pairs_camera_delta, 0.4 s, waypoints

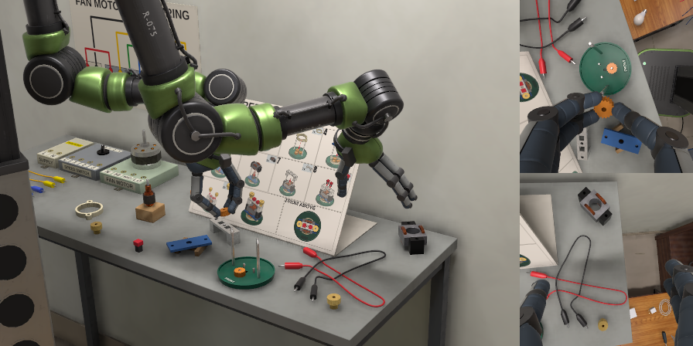R 220 40 1604, 33 79 52, 79 8 -61, 126, tips 0 -75 146, 12 74 147, -12 74 147. L -75 69 1660, 24 92 32, -87 35 -35, 12, tips 0 15 145, 12 -14 146, -12 -14 147. Base. Camera 855, -4 -92 -39

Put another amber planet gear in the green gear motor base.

R: position x=+0 y=+0 z=+0 | L: position x=+40 y=+62 z=+15 rotation rx=+3.5 ry=-2.6 rz=+11.0 grip=-12 thumb thumb_x=+0 thumb_y=-8 thumb_z=-3 index index_x=+0 index_y=+7 index_z=-3 middle middle_x=+0 middle_y=+9 middle_z=-3 | base forward=+0 left=+0 turn_left=+0.0
